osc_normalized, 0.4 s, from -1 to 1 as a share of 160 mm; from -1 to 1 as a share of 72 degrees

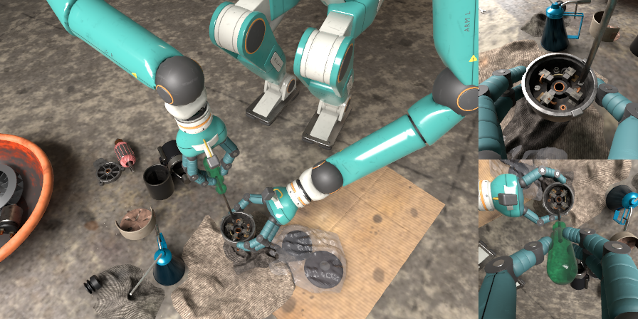R 499 36 269, -8 11 -99, 83 -55 -13, 13, tips 0 -15 145, 12 13 145, -12 18 146. L 497 82 82, 66 -56 -49, -65 -76 -1, 72, tips 0 46 145, 12 -43 146, -12 -43 146. Camera 828 325 846, -51 -36 -78, -54 84 -4

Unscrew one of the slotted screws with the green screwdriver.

[0.039, -0.059, -0.016, -0.012, 0.111, -0.611, 1.00, 0.000, 0.000, 0.000, 0.000, 0.000, 0.000, 0.000, 0.000, 0.000, -0.014, 0.007, -0.001, 0.001, -0.004, 0.076, 0.09, 0.000, 0.000, 0.000, 0.000, 0.000, 0.000, 0.000, 0.000, 0.000]
